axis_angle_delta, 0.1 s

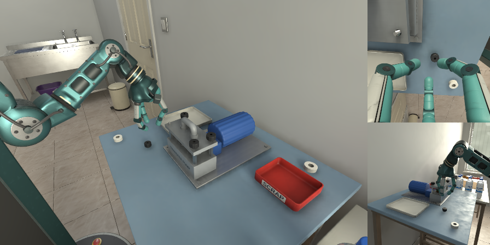R 279 356 105, 0 1 -100, -91 -41 0, 37, tips 0 -26 153, 23 13 153, -23 13 152. Base. Camera 591 -112 435, -32 79 -52, 94 33 -6

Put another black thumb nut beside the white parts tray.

position: 1.7 0.5 1.6; rotation: -0.01 0.00 -1.00 9.1; gripper: 3.7; thumb: 0.0 0.0 0.0; index: 0.0 0.0 0.0; middle: 0.0 0.0 0.0
